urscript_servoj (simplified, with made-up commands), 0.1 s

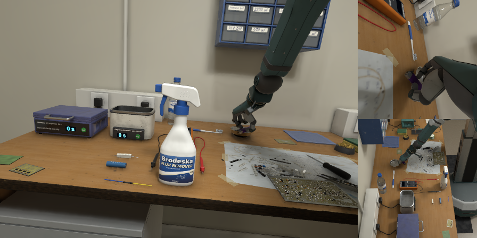R joints 84 89 59 -11 -36, 125 -673 44, -33 -23 -91, 56 -83 0, 8, tips 18 30 107, 18 61 108, 6 44 67. Torso joints 816. Camera 351 114 259, 4 -97 -24, -100 -6 7
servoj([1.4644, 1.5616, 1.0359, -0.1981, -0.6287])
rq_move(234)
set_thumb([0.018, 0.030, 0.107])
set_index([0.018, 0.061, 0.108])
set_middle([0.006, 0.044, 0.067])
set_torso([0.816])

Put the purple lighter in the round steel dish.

servoj([1.4659, 1.5372, 1.0438, -0.1790, -0.6293])
rq_move(240)
set_thumb([0.017, 0.030, 0.105])
set_index([0.019, 0.057, 0.106])
set_middle([0.006, 0.044, 0.065])
